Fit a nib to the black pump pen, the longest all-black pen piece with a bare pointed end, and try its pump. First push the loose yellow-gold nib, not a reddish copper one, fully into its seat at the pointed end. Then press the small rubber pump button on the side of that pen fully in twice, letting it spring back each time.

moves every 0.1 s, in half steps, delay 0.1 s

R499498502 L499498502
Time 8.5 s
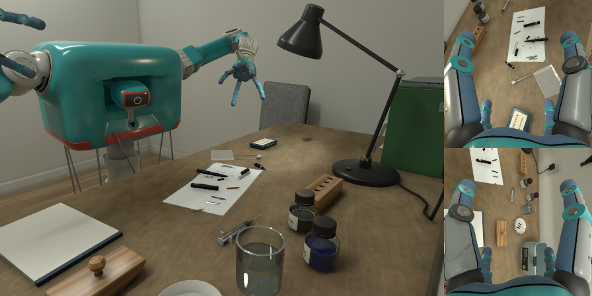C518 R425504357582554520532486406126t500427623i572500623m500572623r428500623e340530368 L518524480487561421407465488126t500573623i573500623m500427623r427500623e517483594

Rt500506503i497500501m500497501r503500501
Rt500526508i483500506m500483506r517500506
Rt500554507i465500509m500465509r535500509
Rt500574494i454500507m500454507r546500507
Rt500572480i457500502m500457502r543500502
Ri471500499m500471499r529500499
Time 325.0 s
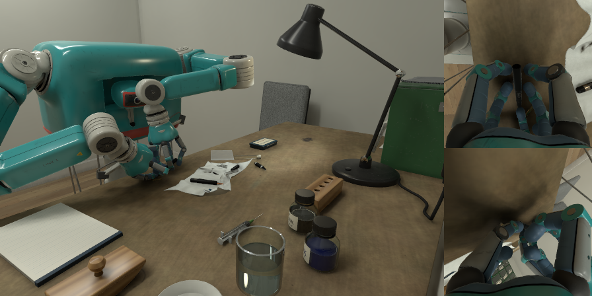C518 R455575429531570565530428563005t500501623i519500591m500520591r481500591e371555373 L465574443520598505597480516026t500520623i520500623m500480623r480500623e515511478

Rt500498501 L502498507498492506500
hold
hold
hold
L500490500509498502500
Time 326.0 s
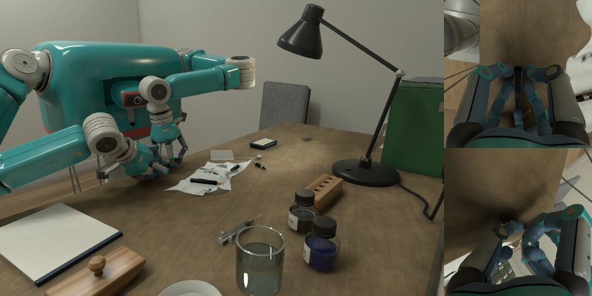C518 R455575429531570565530428563006t500501623i519500591m500520591r481500591e371555373 L466572444514598514596483522020t500517623i517500622m500483622r483500622e516512479

Rt500497501 Lt500497499i496500499m500504499r504500499
Lt500496499i495500498m500505498r505500498
Rt500497501
Lt500498499i497500499m500502499r503500499
Lt500498499i497500499m500503499r503500499
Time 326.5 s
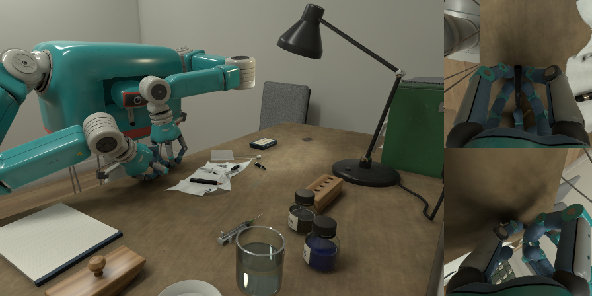C518 R455575429531570565530428563006t500500623i519500591m500520591r481500591e371555373 L466572444514598514596483522016t500515622i515500622m500485622r485500622e516512479

Lt500495498i493500497m500507497r507500497
Lr508500497
Li492500497
Lm500507497
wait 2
R500494500500498500500
R500490497500492500500
R504490488497482500500t500499501
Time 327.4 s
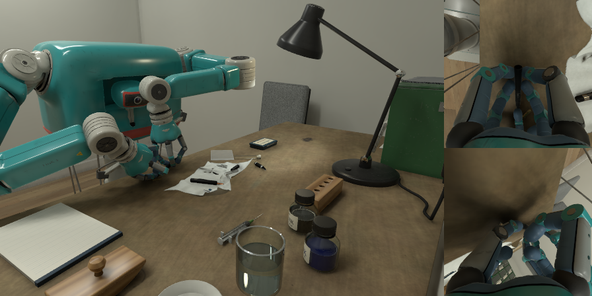C518 R455575429531570565530428563006t500500623i519500591m500520591r481500591e371555373 L466572444514598514596483522015t500514622i514500622m500486622r486500622e516512479

R506490479497472500500t500501499
R507492478497466500500t500502499
R508496481497464500500
R508498483496464499500
R508498486496464499500
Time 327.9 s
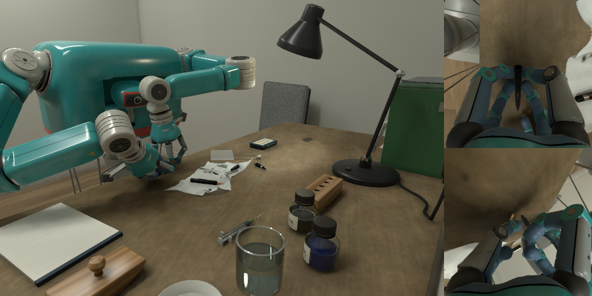C518 R456574424513571569513430570007t500499623i519500591m500520591r481500591e380551371 L466572444514598514596483522015t500514622i514500622m500486622r486500622e516512479

R507498488494464501500
R507500491494464501500
R507500495497466500500
R504502498497470500500
R503502500497478500500
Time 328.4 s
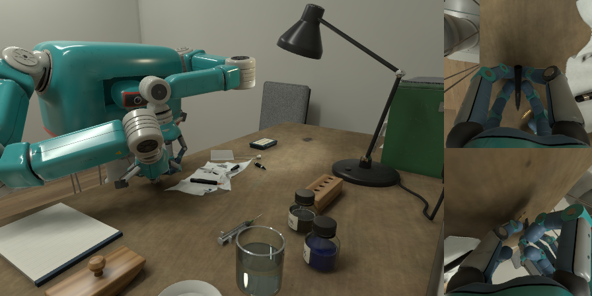C518 R458574421490574567488432573006t500500623i519500591m500520591r481500591e393547371 L466572444514598514596483522015t500514622i514500622m500486622r486500622e516512479

R502500501497484500500
hold
hold
hold
R501500506500490500500 L498492499501500496500
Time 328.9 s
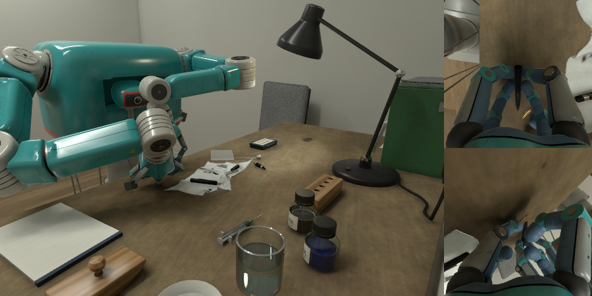C518 R458575421481575564479434572006t500500623i519500591m500520591r481500591e398545372 L466572444514598514596483522015t500514622i514500622m500486622r486500622e516512479

R501502508502482501500 L498486496502498494500
R501502508502486501500 L499486492505498491500
R499502504 L500488487506496489500
L500492487506496489500
R499500502 L502494488505498491500e480478484
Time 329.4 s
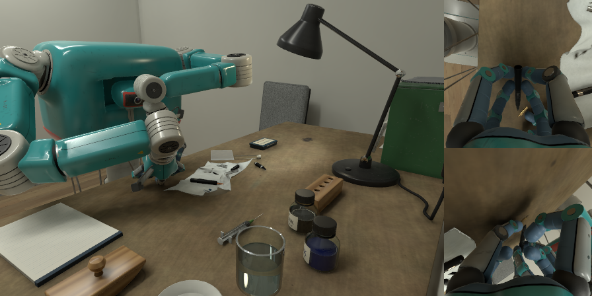C518 R458576422475574562473433569006t500500623i519500591m500520591r481500591e401545374 L466570442520597517594476523015t500514622i514500622m500486622r486500622e512509476

L501496493503500492500e484474488
Le494482495
hold
hold
hold
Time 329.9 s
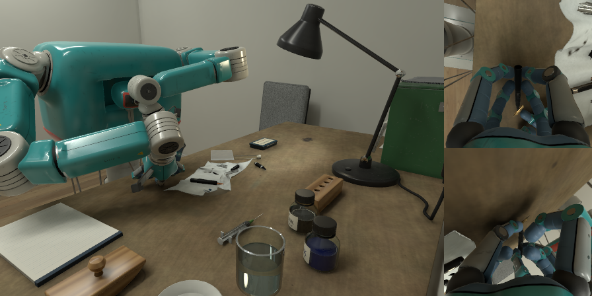C518 R458576422475574562473433569006t500500623i519500591m500520591r481500591e401546373 L466569441524595520593471523015t500514622i514500622m500486622r486500622e509505473

L499498502
L499500502
hold
L499500502
hold
L500500500
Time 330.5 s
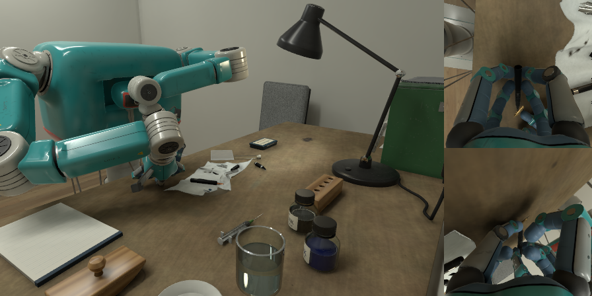C518 R458576422475574562473433569006t500500623i519500591m500520591r481500591e401546373 L466570441524595520593471524015t500514622i514500622m500486622r486500622e509505473

hold
L497498500
hold
hold
hold
hold
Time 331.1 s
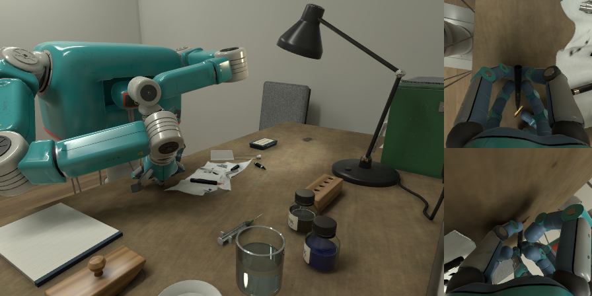C518 R458576422475574562473433569006t500500623i519500591m500520591r481500591e401546373 L466570441524595520593471523015t500514622i514500622m500486622r486500622e509505473

R496496502
R495498503
R496498505 Lt500495497i492500496m500506497
R496498505
R496496505
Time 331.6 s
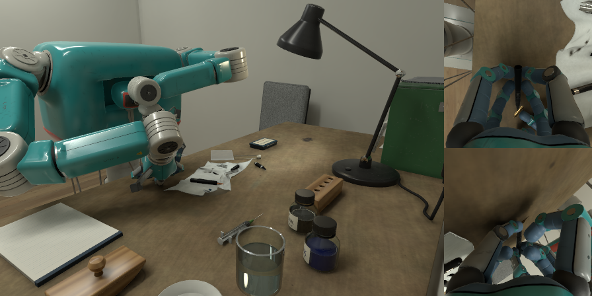C518 R458576423475574562473433569006t500500623i519500591m500520591r481500591e401546373 L466570441524595520593471523015t500514622i514500622m500486622r486500622e509505473

R498496503
R499496504
R499496504
R498496503
R498496503
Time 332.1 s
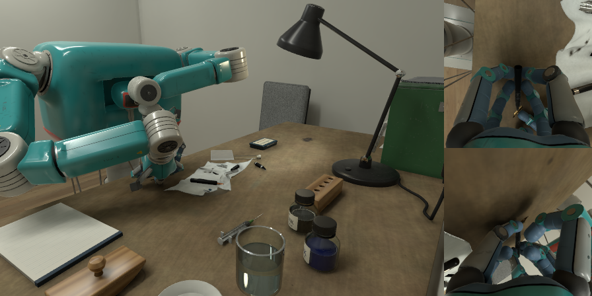C518 R458576423475574562473433569006t500500623i519500591m500520591r481500591e401546373 L466570441524595520593471523015t500514622i514500622m500486622r486500622e509505473

hold
R499496502
hold
hold
hold
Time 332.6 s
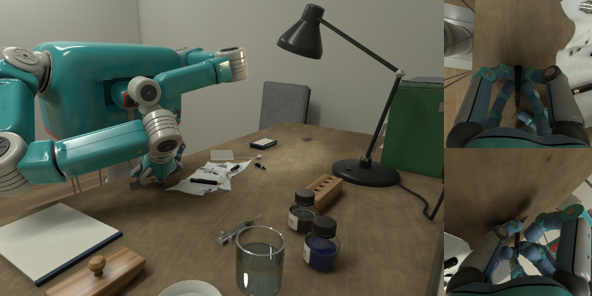C518 R457576424475574562473433569006t500500623i519500591m500520591r481500591e401546373 L466570441524595520593471523015t500514622i514500622m500486622r486500622e509505473

hold
hold
hold
hold
hold
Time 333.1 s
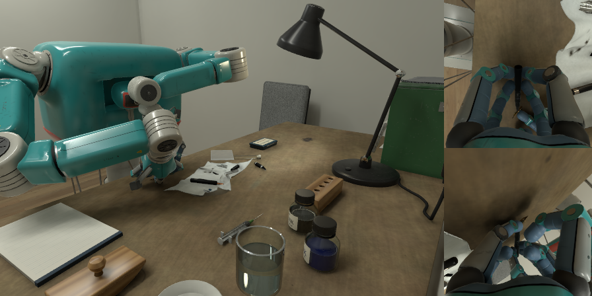C518 R457576424475574562473433569006t500500623i519500591m500520591r481500591e401546373 L466570441524595520593471523015t500514622i514500622m500486622r486500622e509505473

hold
L500498503
R498496503
L500498503
R499496504 L499498504
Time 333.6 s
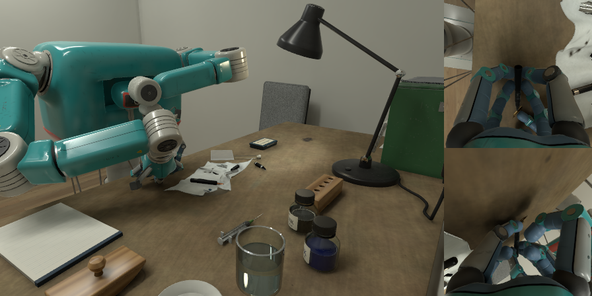C518 R457575424475574562473433569006t500500623i519500591m500520591r481500591e401546373 L466570441524595520593471523015t500514622i514500622m500486622r486500622e509505473

R499498504
R496498505
L499498502
hold
R500496503
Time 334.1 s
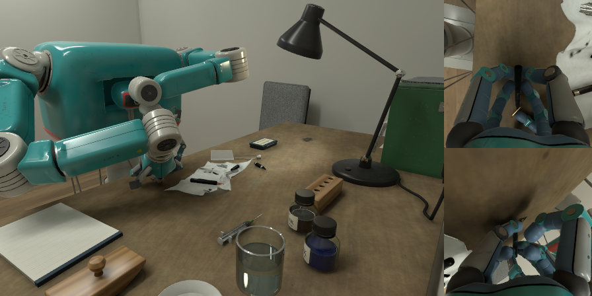C518 R457575425475574562473433569006t500500623i519500591m500520591r481500591e401546373 L466570441524595520593471523015t500514622i514500622m500486622r486500622e509505474

L499498502
hold
hold
L500498503
hold
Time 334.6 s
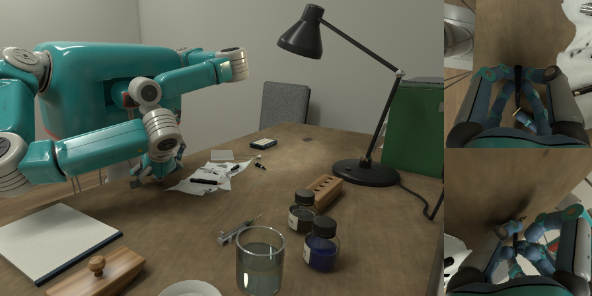C518 R457575425475574562473433569006t500500623i519500591m500520591r481500591e401546374 L466571441524595520593471524015t500514622i514500622m500486622r486500622e509505474

L499496504
L499496504
L501498506
L501498506
L501498506
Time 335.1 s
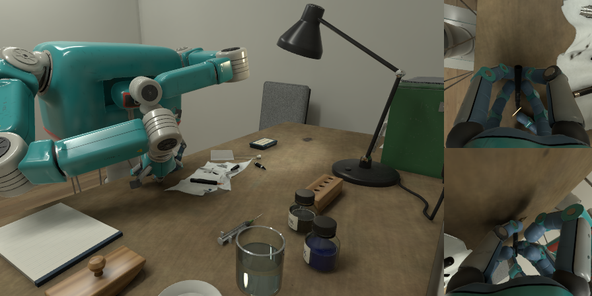C518 R457575425475574562473433569006t500500623i519500591m500520591r481500591e401546374 L467570442524595520593471523015t500514622i514500622m500486622r486500622e510505474

L501496506
L499496507
L499496507
R498494499 L499496507
R500492497 L501494506
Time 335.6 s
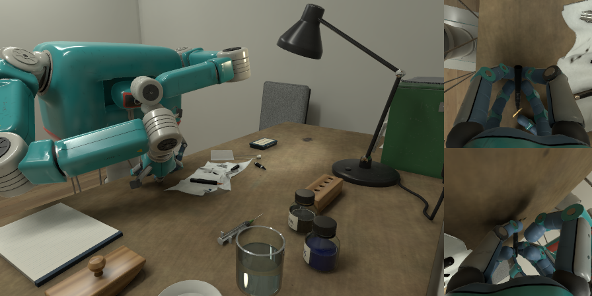C518 R457575425475574562473433569006t500500623i519500591m500520591r481500591e401546374 L467570444524595520593471523015t500514622i514500622m500486622r486500622e511505475

R500494497
hold
L499498502
hold
R497498500498502499500
R494498495498510499500 L499494502
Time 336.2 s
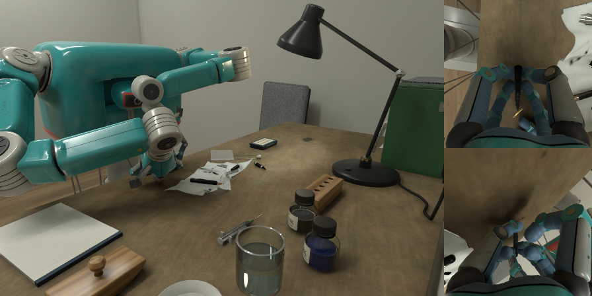C518 R457575424475574562473433569006t500500623i519500591m500520591r481500591e401546373 L467570444524595520593471523015t500514622i514500622m500486622r486500622e511505475

R489496489500518500500 L502490501502502501500
R484496485500526500500 L507490495
R480498487500534500500 L514494488500502503500
R482498491498538499500 L515496484
R485498496497536500500 L512500484502502501500
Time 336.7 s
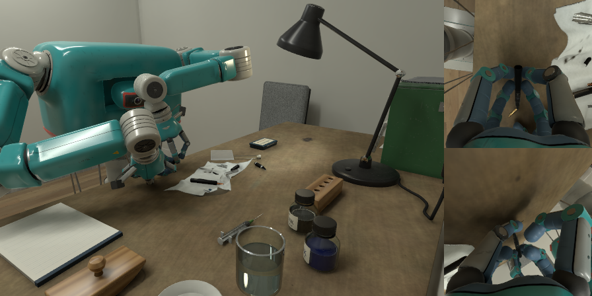C518 R454575421491575566490434574006t500500623i519500591m500520591r481500591e391547370 L469569443523595520594473522015t500514622i514500622m500486622r486500622e512504476

R487498500499536502500 L506502492500504500500
R489498501500538500500 L501504498
R489498504498538499500 L500504500500502500500
R491496505498536499500 L499502502500502500500
R491496505499536502500 L498500503500504500500
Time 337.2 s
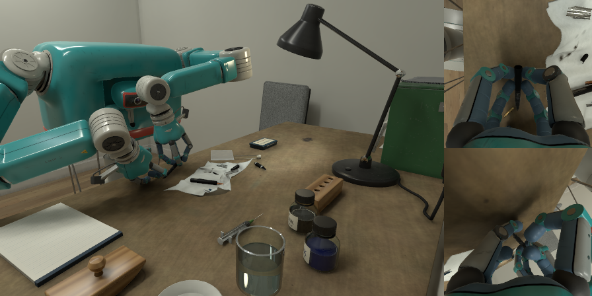C518 R452575421512576564514435574006t500500623i519500591m500520591r481500591e377549369 L471570441523595520594473520015t500514622i514500622m500486622r486500622e512505476

R492498507499536502500 L496498505500504500500
R492498507500536500500 L498498506500506500500
R492498507498534499500 L501498506500506500500t500496498r507500496
R495498506498530499500 L501498506500506500500
R496496505500524500500 L499498504500508500500
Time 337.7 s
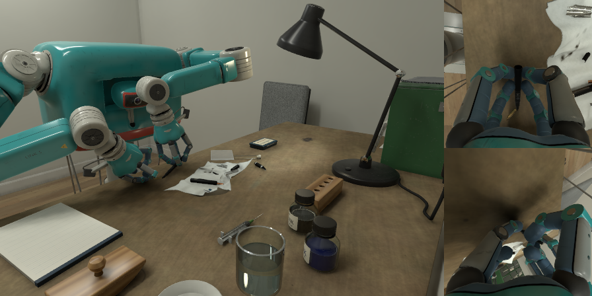C518 R450575422532577556538436566006t500500623i519500591m500520591r481500591e366550370 L471570442524595519595473516015t500514622i514500622m500486622r486500622e513505476

R496498502500514500500 L499496504500508500500
R499498502 L499496504500508500500
L499498504500508500500
L500498503500506500500
L500498503500504500500
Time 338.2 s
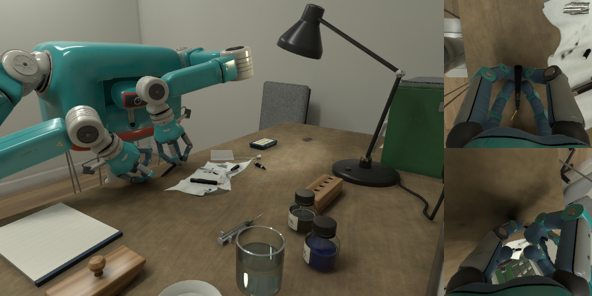C518 R450575422538576552546436561006t500500623i519500591m500520591r481500591e363551371 L471570443525595517596473508015t500514622i514500622m500486622r486500621e513505476

L499498502500504500500
L499498502
hold
L499496502
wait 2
R498498506499504502500 L503498502499504502500
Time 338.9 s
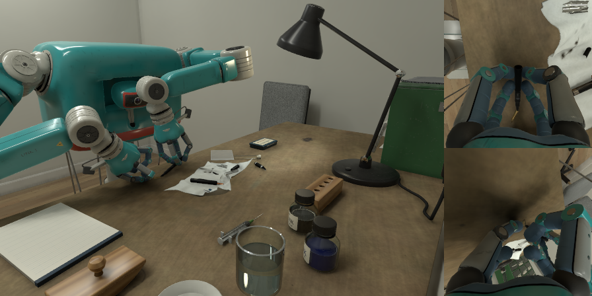C518 R450575422538577552545436562006t500500623i519500591m500520591r481500591e363551371 L471570443526595517596473506015t500514622i514500622m500486622r486500621e513504476

R497498510499510502500 L509498502499508502500
R497496513499512502500 L514498498498518503500
R497498513500510500500 L516498492498528506500
R498498512498510499500 L516500487498532506500
R498498512497510500500 L515500484498532506500
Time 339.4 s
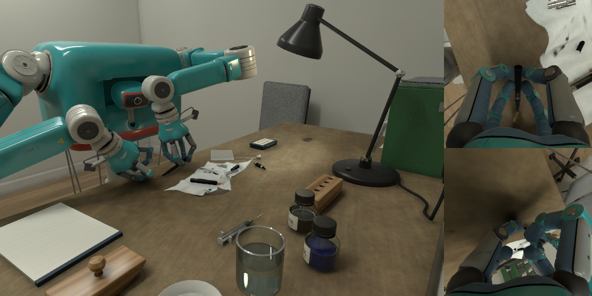C518 R450575425542577548551436558006t500500623i519500591m500520591r481500591e363552372 L474570442525596511597476490015t500514622i514500622m500486622r486500621e516504479

R498498509499506502500 L511500486499530504500
R502500504 L510500485499528504500
R502500501 L507500488499524504500
L503500490498518503500
L499498494497510500500
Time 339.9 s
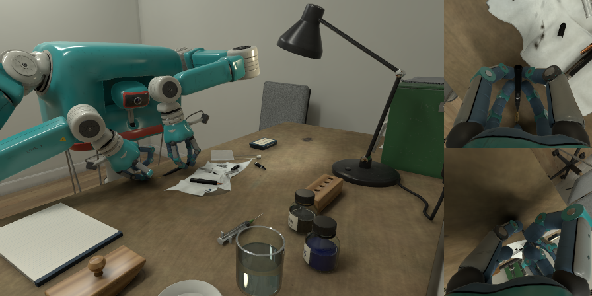C518 R450575426543578546554437556006t500500623i519500591m500520591r481500591e364553372 L477571438522597504592481466015t500514622i514500622m500486622r486500621e519504481

hold
hold
hold
L499498502502500501500
R502498501 L499500502502500504500r506500497
hold
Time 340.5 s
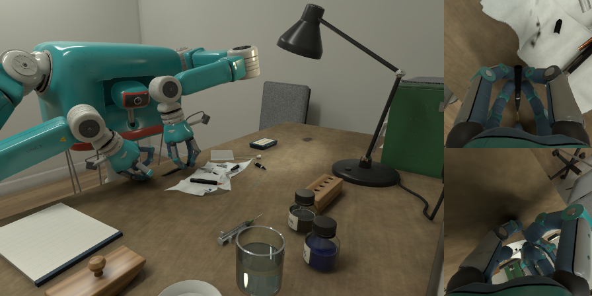C518 R450575426543578546554437556006t500500623i519500591m500520591r481500591e364553372 L477571437522598503591481463015t500514622i514500622m500486622r486500621e519504481

R502498501
hold
R499500502
hold
hold
hold
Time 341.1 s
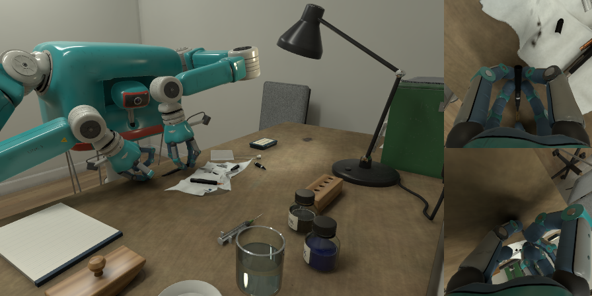C518 R451576426543578546554437556006t500500623i519500591m500520591r481500591e364554373 L477572437521598504591482463015t500514622i514500622m500486622r486500622e519505481

L497498500
hold
hold
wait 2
L497494500502500494500
R500500500 L496492499505500491500
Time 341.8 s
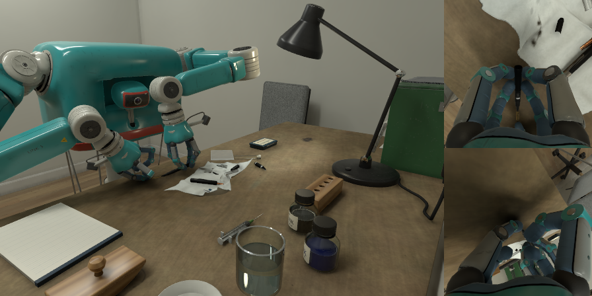C518 R451576426543578546554437556006t500500623i519500591m500520591r481500591e364554373 L477572437521598504591482463015t500514622i514500622m500486622r486500622e519505481

L496492499505500491500
R499498502 L497494498503500492500
L496496499
L494496498
L496498499
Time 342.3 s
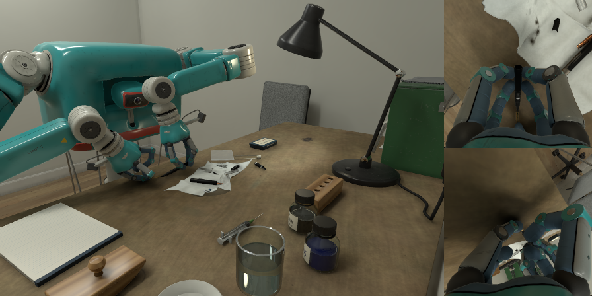C518 R451576426543578546554437556006t500500623i519500591m500520591r481500591e364554373 L476571436527596507590477463015t500514622i514500622m500486622r486500622e515503478

L496498499
hold
L497496500
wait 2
L496498502499500502500
L494498501498500503500
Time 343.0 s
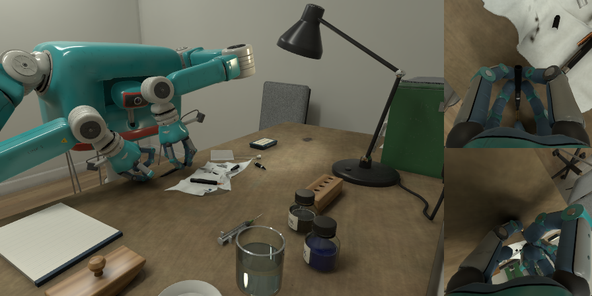C518 R451576426543578546554437556006t500500623i519500591m500520591r481500591e364554373 L475571436527596507590477463015t500514622i514500622m500486622r486500622e515503477

L494498501498500503500
L494500501499500504500
L496500499499500504500
L496498499498500503500
L496498499498500503500
